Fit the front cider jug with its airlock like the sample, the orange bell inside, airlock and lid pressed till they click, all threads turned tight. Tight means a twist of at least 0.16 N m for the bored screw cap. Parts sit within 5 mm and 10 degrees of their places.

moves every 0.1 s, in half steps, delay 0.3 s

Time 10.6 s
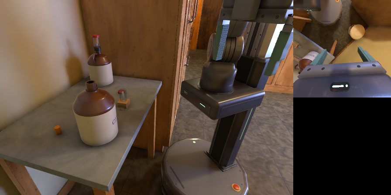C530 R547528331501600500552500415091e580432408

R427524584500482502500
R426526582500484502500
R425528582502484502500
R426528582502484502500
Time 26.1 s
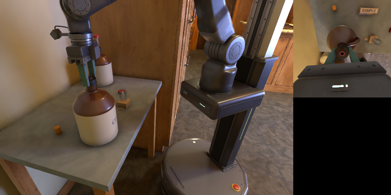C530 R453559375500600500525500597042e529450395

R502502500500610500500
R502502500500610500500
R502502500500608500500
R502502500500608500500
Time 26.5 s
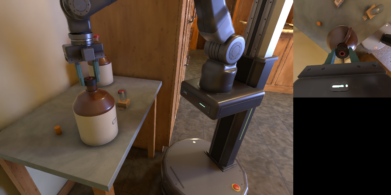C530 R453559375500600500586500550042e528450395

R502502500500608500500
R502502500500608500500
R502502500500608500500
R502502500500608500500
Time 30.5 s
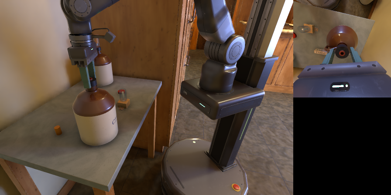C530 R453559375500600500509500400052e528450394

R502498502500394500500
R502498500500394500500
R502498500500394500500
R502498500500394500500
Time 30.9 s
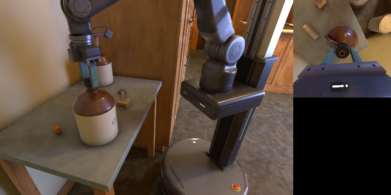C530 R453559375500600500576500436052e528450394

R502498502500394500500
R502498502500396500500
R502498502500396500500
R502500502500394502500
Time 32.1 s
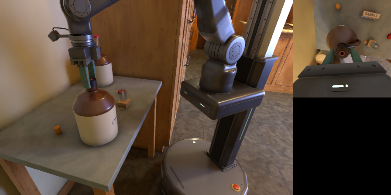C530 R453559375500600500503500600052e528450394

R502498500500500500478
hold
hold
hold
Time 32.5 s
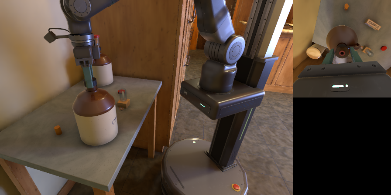C530 R453559375500600500475500597052e528450394

hold
hold
R500500500498544500500
R500500500498586500500
R500500500500604500500
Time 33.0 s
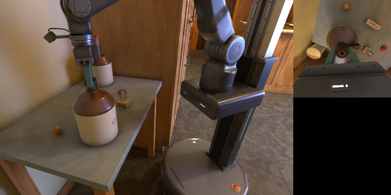C530 R453559375500600501476500597041e528450394

R500500500500606500500
R500500500498606500500
R500500502500606500500
R500500502500606500500
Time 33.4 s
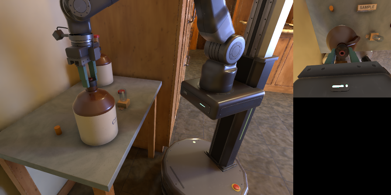C530 R453559375500600500534499594041e528450394

R500500502500606502500
R500500502500606502500
R500500502500606500500
R500500502500606500500
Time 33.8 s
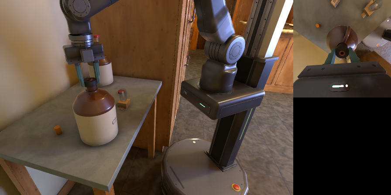C530 R453559375500600500590500543041e528451394

R500500502500606502500
R500500502500606500500
R500500502500606500500
R500500502500606502500
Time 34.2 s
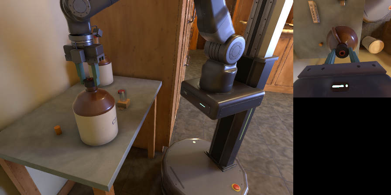C530 R453560375500600500597500476041e528451394

R500500502500606500500
R500500502500606500500
R500500502500606500500
R500500502500606500500
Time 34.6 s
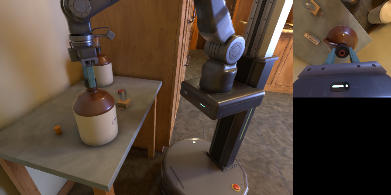C530 R453560375500600500544500410041e528450394

R500500502502604500500
R500500502500604500500
R500500500500606500500
R500500502502606500500
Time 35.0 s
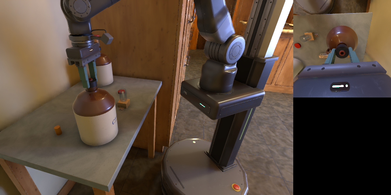C530 R453560375500600500468500405041e528451394

R500500500502606500500
R500500500500606500500
R500500500500606500500
R500500502500606500500
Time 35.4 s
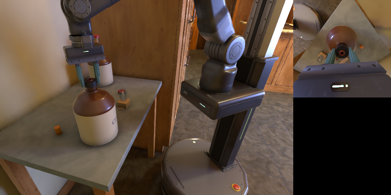C530 R453560375500600500411500455041e528451394

R500500500500606500500
R500500500500606500500
R500500500500598500510
R500500500500562498500
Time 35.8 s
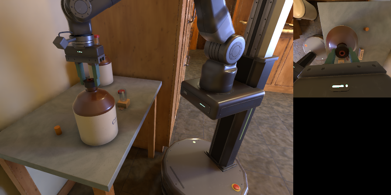C530 R453560375500600500405500531041e528450394

hold
R500500500500504500500
R502500502500494500500
R504498501500460500500
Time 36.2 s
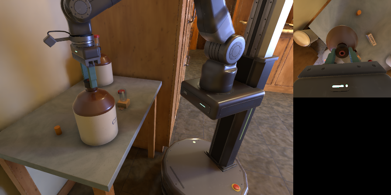C530 R453560375500600500436500577049e528451394

R502496502500426500500
R502498502500408500500
R502498500500404500500
R502498500500404500500
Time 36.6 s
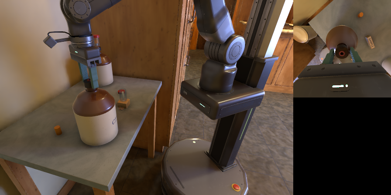C530 R453560375500600500423500564051e528451394

R500496500498404500500
R500498502498404500500
R502498502500404500500
R502498502500406500500
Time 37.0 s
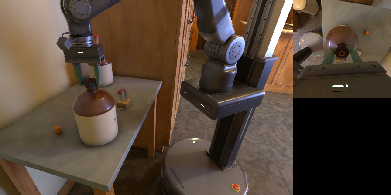C530 R453560375500600500400500499051e528451394

R502498500500412500500
R502498502500444500500
R502498500500478500500
hold
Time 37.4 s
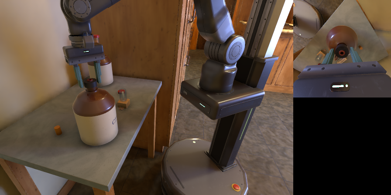C530 R453560375500600500424500435051e528451394

R502500502500500500479
R502500502
hold
hold
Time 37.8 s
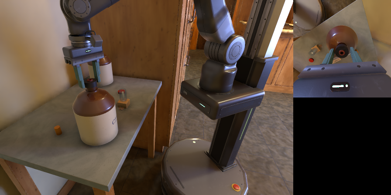C530 R453560375500600500437500423051e528451394

hold
hold
R500498500500540500500
R500500500500580500500
R500500500500596500500
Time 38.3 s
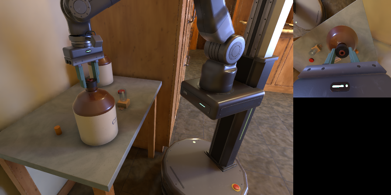C530 R453560375500600500436500423042e528451394

R500500500500594500500
R500500500500574500500
R500500500500554500500
R500500500500544500500
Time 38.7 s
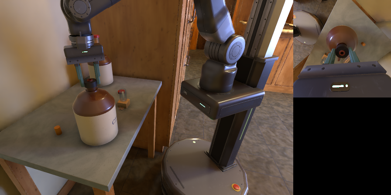C530 R453560375500600500406500467042e528451394

R500500500500542500500
R500500500500542500500
R500500500500540500500
R500500500500532500500
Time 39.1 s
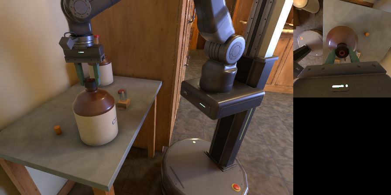C530 R453560375500600500400500506042e528451394

R500500500500522500500
R500500500500516500500
R500500500500516500500
R500500500500516500500
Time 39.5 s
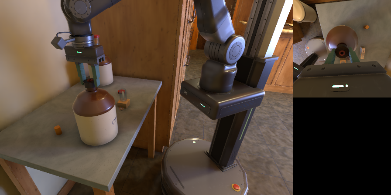C530 R453560375500600500404500530042e528451394

R502498502500496500500
hold
hold
hold
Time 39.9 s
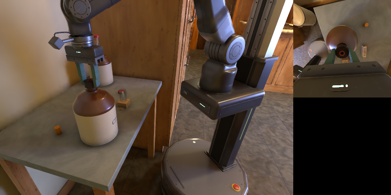C530 R453560375500600500407500536042e528451394

hold
R502498502500498500520
hold
hold
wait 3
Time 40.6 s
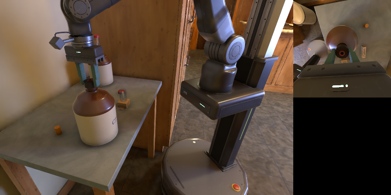C530 R453560375500600500406500533050e528451394

R502488502500496500500
R503466504500486500500
R507456517500476500500
R516464540500468500500
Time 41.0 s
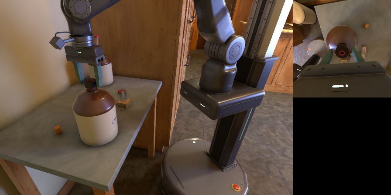C530 R453560375500600500405500532062e528451394

R523482567500464500500
R532500588500464500500
R535516597500464500496
R536526599500462500500
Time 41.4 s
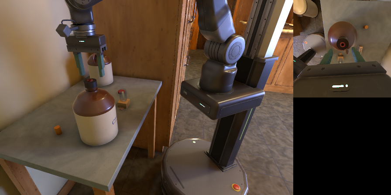C530 R455553381500600500401500514062e532447398

R535536597500462500500
R535544593500464500500
R534554589500464500500
R531562584502462502500
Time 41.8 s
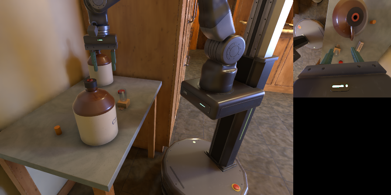C530 R462557401500600500401500486058e536443406

R527570574502462502500
R522574559500462500500
R517572544500464500500
R511564526502464500500
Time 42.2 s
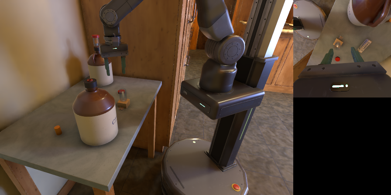C530 R468569420500600500408500460058e533444413

R507550513502462500500
R505534505500462500500
R504522501500468502500
R502514500500476502500
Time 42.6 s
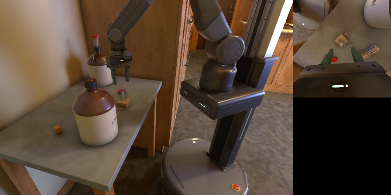C530 R471584428500600500423500437058e524449416

R502508498500484500500
R502504500
hold
hold
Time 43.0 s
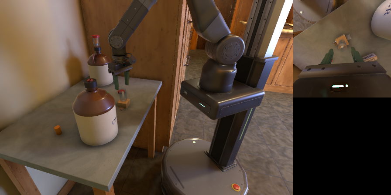C530 R471589428500600500438500421058e520452416

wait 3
R502498498
hold
R502498498
hold
hold
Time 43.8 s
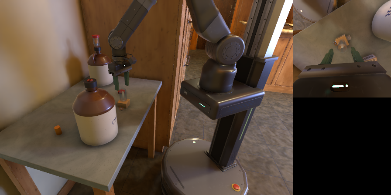C530 R471589428500600500439500420058e519452416

R502520500
R504542499
R504548499
R502538500
R502526500
